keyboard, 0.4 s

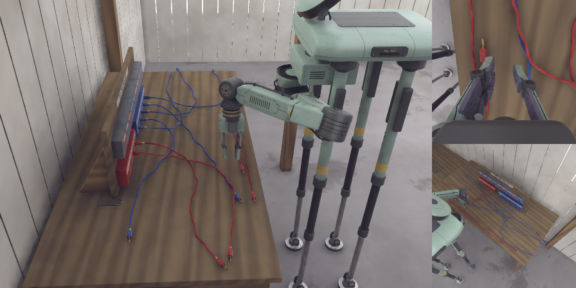R 65 875 1245, 1 98 -18, -99 0 -10, 30. Base. Camera 938, 1 56 83, 100 -1 0

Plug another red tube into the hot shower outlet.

B -34 0 0.0
